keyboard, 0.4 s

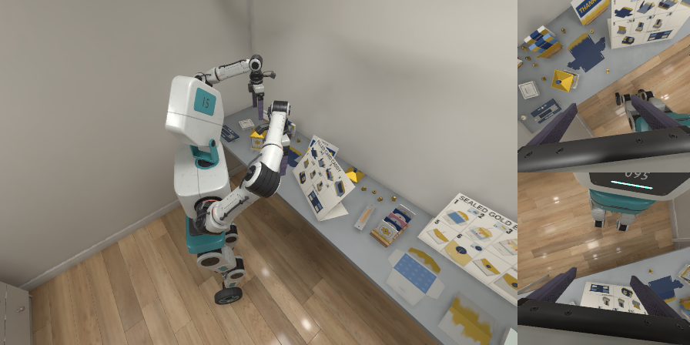R 65 665 696, 0 100 0, -24 0 97, 128. L -24 643 1091, 0 100 0, 24 0 -97, 128. Base. Camera 1909, -2 72 69, 100 3 0

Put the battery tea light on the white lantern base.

B 0 0 1.8
